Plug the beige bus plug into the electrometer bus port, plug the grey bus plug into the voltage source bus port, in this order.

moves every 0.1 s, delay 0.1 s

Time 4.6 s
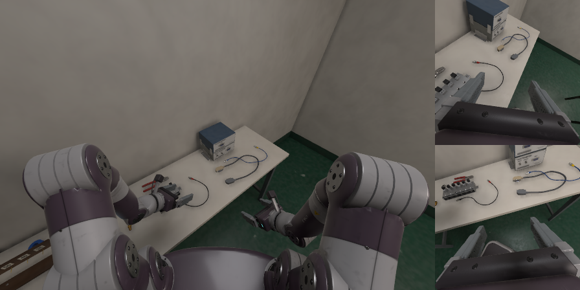C543 R539660322463571560585500553094e559550281 L463654339548561564584489447094e441552288

hold
B501498501
B505492504
R501500500 L501499500 B510484509
B515476513
B520468517
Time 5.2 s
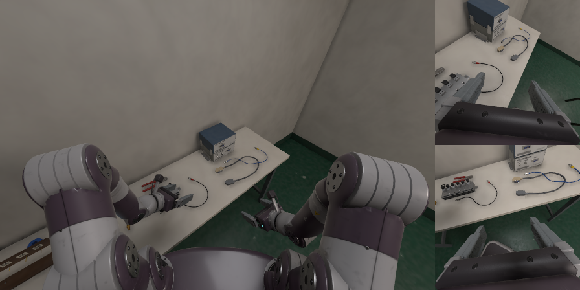C543 R540660322463571560585499553094e559550281 L463654340548560564584489447094e442552289

B524462520
B527456523
B531451526
B534447529
B536444531
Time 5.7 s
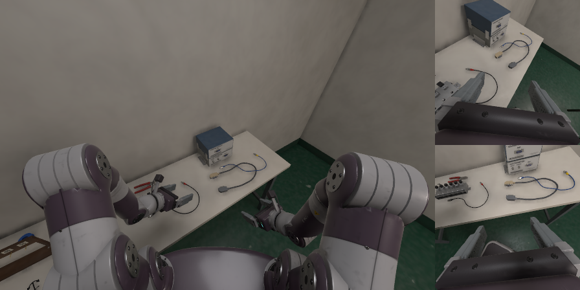C543 R540660322463571560585500553094e557550280 L463654340548560564584489447094e439552288

B537442531
B538442531
L500500500 B537443531
B536443531
B534446529
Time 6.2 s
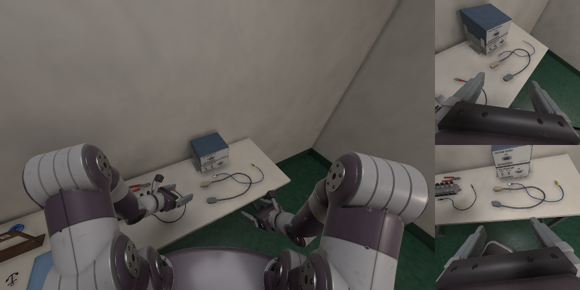C543 R539660322463571560585500553094e556550279 L463654339548561563584489447094e438552287

B532450527
B529454525
B525460522
B521467518
B517474514
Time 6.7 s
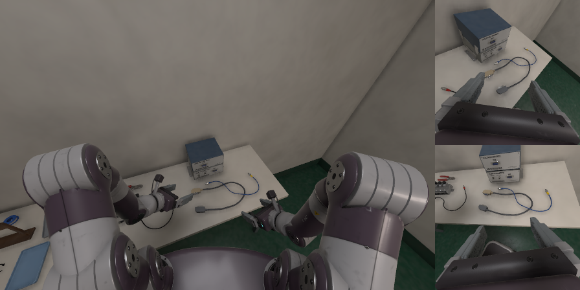C543 R539660321463571560585500553094e556550280 L462654339548561563584489447094e438552287

B511482509
B506490505
hold
hold
hold
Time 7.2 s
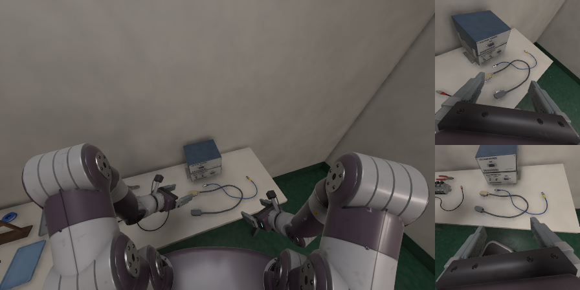C543 R539660321463571560585500553094e558550281 L462654339548561563584489447094e440552288

hold
hold
R497502500495494503460 L499500501497498498460
R493503500491488504460 L496501502495495497460
R493504501490485501477e505498513 L495501504494494496460
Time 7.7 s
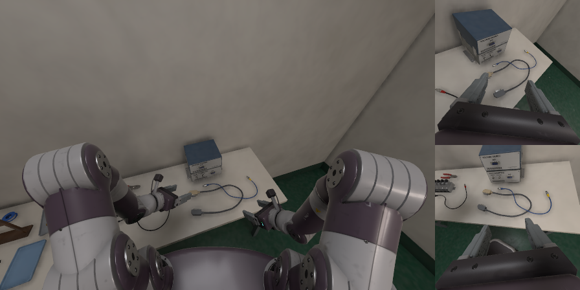C543 R538661322458573554582505558058e560550283 L462654340548562563585486449064e441552289

R494504500491484498500e500498511 L495501504494495496484e499499502
R495504499492483495500e500498506 L494501502494495496500e498498503
R496504499494483494500 L495500502494494496500
R497503499495484492500 L495500502494494496500
R497503500496485490500 L495501502494494496500
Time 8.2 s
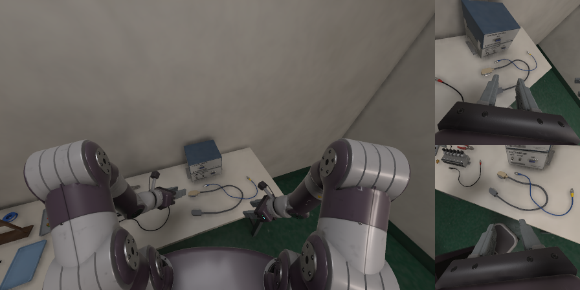C543 R535664322450582528561510578050e560550289 L459656342546565560588474460038e440552290

R497503500497485489500 L495501503494494496500
R498503500497485489500 L495500503494494496500
R499503500498485489500 L495501502494494497500
R499503501500485488500 L495500502494494497500
R499502501501486487500 L495500502494494496500
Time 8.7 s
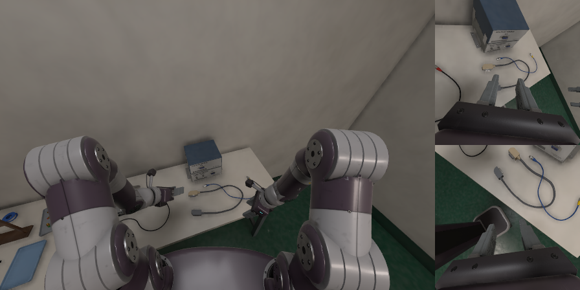C543 R534666322463592511538505592050e554547294 L457657343544569558590464474038e439551292

R499502501501486487500 L495501502494494496500
R498502502502486487500e485499500 L495501503494494497500
R498502503503486488500 L496500502494494497500
R498502503505486488500 L496500502494494497500
R498502503506487489500e486500499 L495500502495494497500
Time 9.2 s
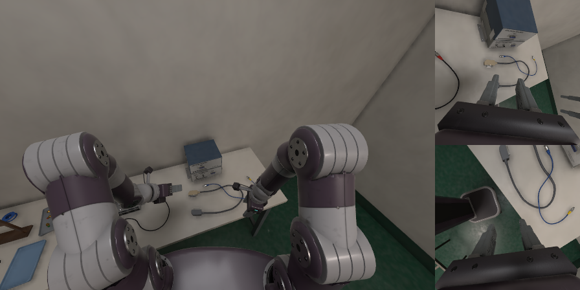C543 R533667323484598507512495599050e546545295 L454657345543572554589455489038e439550293

R497503505507486490500 L495501502495494497500
R495503506508485492500 L496500502494494497500
R492504508509484495500 L496500503494493497500
R490505508509484498500 L495501502494493497500
R490505508509483499500 L495500502495493497500
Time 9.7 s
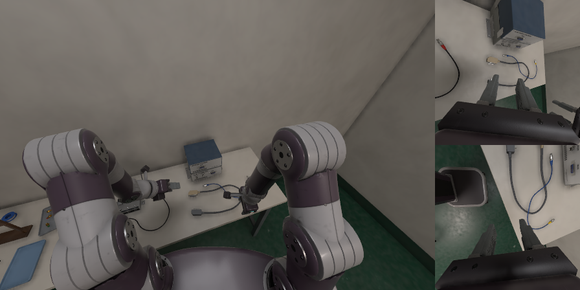C543 R531669327495598518483481597050e539546296 L451657347541575551586450505038e438549294

R490504507508483499500 L496500501495494497500
R489504509508483499500 L496500502495494497500
R488504510509484499500 L496501503495493497500
R488504509509483498500e504519479 L496500503494493497500e500500502
R488504509509483498500 L496500502494493497500e498497505
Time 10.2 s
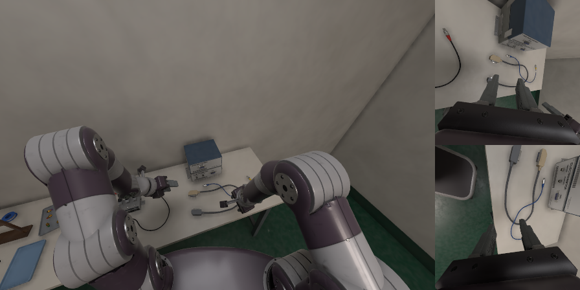C543 R524672333490594532453467582050e540555287 L449658348540578548581446521038e437549296

R488505509507484498500e495506509 L496500501495494498500e498499504
R487505507504485499500e489497528 L496500502496494498500e499499501
R484507508502484500500e493497517 L496501503496494498500e499500503
R484508509502483500500 L496501503495494498500e499500503
R485509509503482500500 L496500502495493498500
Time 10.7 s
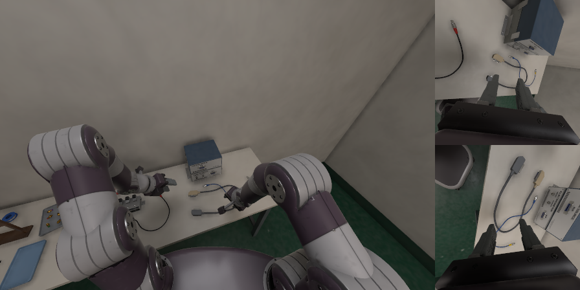C543 R517677338482591536430462560050e538560290 L446659350538581545575445535038e436549298

R484509509504481501500e492506528 L495500501495493498500e500500500
R484508510504481501500 L495500501495493498500
R484508510504482501500 L495500503495493498500
R484509510504481501500 L496501502494492497500
R484508509504481502500 L496500502495492498500
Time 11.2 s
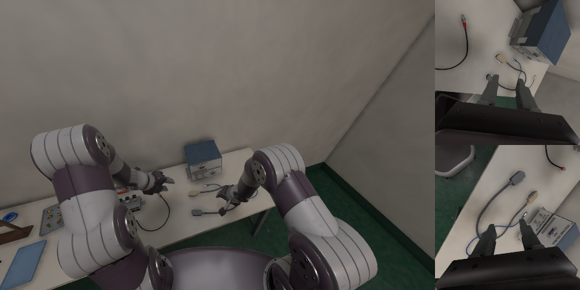C543 R508682344469589533414459530050e534565302 L443660351536583542567446550038e436550299

R484508509504481502500 L496500502495493498500
R485508509504482502500 L496500502495493498500
R485508510505482502500 L496500502495493498500
R485507509505481502500 L496500502495493498500
R485507509505482502500 L496500502495492498500
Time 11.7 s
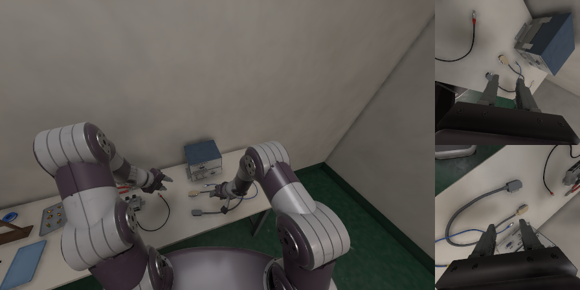C543 R499687350456586526411455495050e532571312 L441661353534586538557449564038e435550301

R485507509505482502500 L495500502495492498500
R486507508505482502500 L495500502495493499500
R486507508505482501500 L496500502495493499500
R487507508506482501500 L496500502496492499500
R487507508506482501500 L496500502496492498500
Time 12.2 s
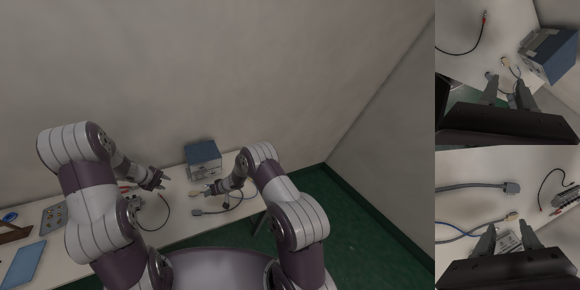C543 R490691355446583516420455461050e530579319 L438661355532588535545454576038e434551302

R488506508506482501500 L496500502495493498500
R487506508506482500500 L496500502495493499500
R488507507506483500500 L496501502495492499500
R488507507507483500500 L496500502496492499500
R489506507507483499500 L496500502496492499500
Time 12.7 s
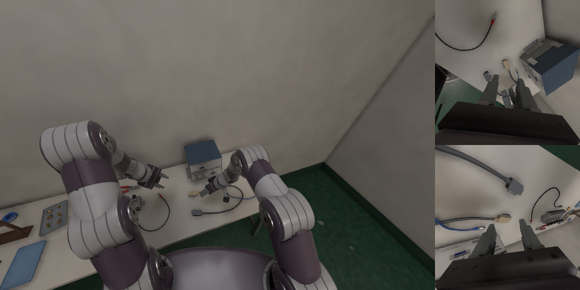C543 R483696359442581506438461432050e528587325 L435662356530590531532460586038e434551304

R489506507507483499500 L496500502496492499500
R489506507507483499500 L496500502495492499500
R490506507508483498500 L496500502495493499500
R490507507508483497500 L496500502496492499500
R490507507508483497500 L496500502496492499500
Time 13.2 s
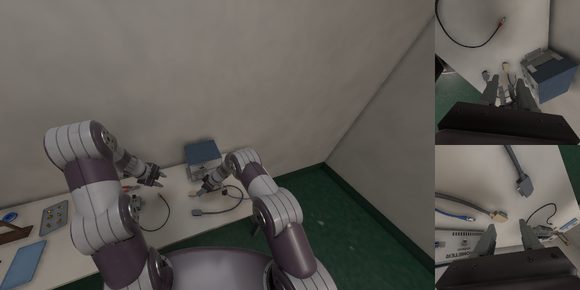C543 R477700364444583498464473411050e524594328 L433663358528592527518467593038e433552306

R491506507508483497500 L496500501496492499500
R491506508508484497500 L496500502496492499500
R490506508509484496500 L496500502496492500500
R491507508509484495500 L496500502495492500500
R491507508509484495500 L496500502496492499500
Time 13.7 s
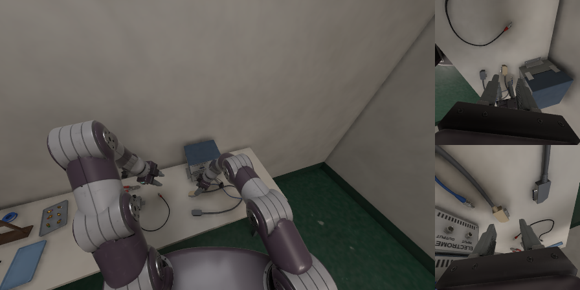C543 R471704368451587493493489401050e519602329 L430663359525594524502475597038e433554307

R491507508510484495500 L496500502496492499500
R493504506508488496500 L497499501497494500500
R497501502
hold
hold
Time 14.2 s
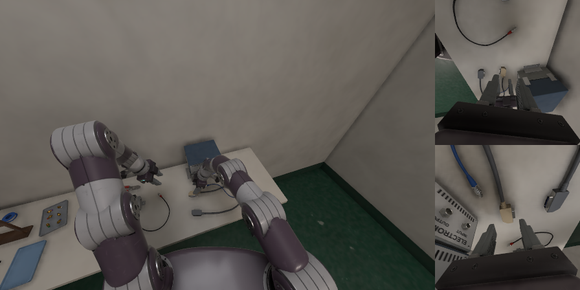C543 R468707371458591494513500401050e515608328 L428664360524595521492480598038e433555308

hold
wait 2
R501498498 L502499498
R502498498
hold
L501498499
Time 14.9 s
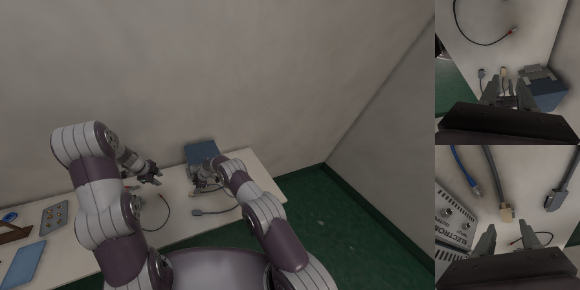C543 R468707371458591494513500401050e515607328 L429664360524595521492480598038e433554308

hold
R501502498
R503517497500501500500
R504531497500503501500
R502530498
R499520498
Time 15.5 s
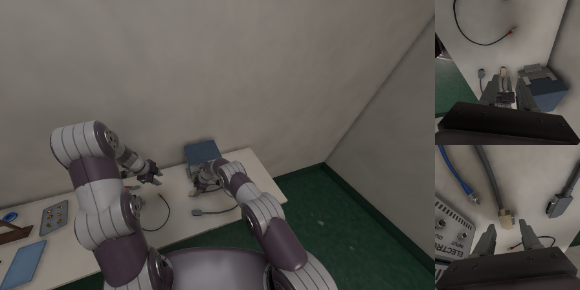C543 R469714371458591495511499401050e515613329 L428663360524595521492480598038e433554308

R498512498
R498507499
R499503499
hold
hold
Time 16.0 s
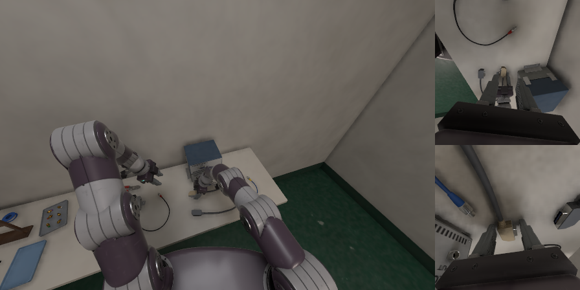C543 R467721370458590495510500401050e514620329 L428663360524595521492480598038e433554308

R501499499500500500460
R501499499500500500460
R501499499501500500460
R501499499501500500490
R500499499500500500490
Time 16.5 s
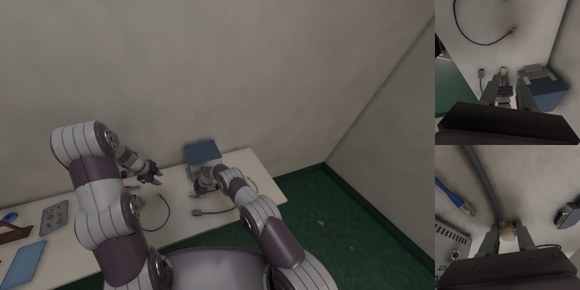C543 R467721370458590496510500401036e514620328 L428663360524595521493480598038e433554308

R498496497500503500490
R494494495500506500500
R487493492500510500500
R481494489500514500500
R476493489501515500500
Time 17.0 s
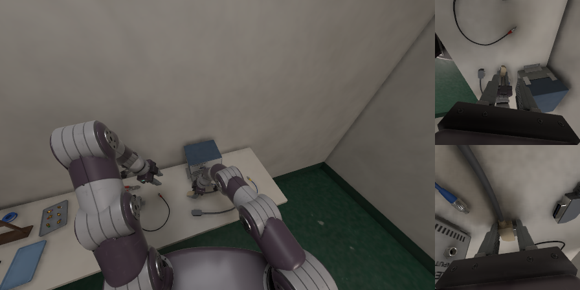C543 R464720368458591499501500400036e512617327 L428663360524595521493480598038e432554308

R473493489500515500500
R471493491500515501500
R470493493500513501500
R470493495500511500500
R472494496500509500500
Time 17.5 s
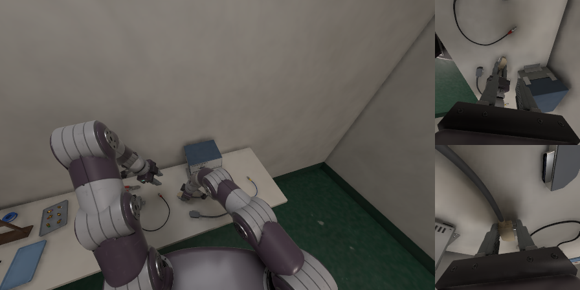C543 R449717364459591511474500403036e501613321 L429663360524595521492480598038e433554308

R477495498501507501500
R483496499501504501500
R491497499500502500500
R498498500500501500500
hold
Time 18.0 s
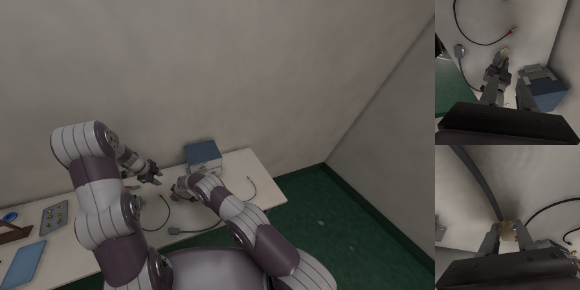C543 R438715364461591515464500407036e496616317 L429663360524595521492480598038e433554308

hold
hold
R500492498502495506500 L502498499
R498485498505490511500 L503498500
R499481499508488512500 L504498500
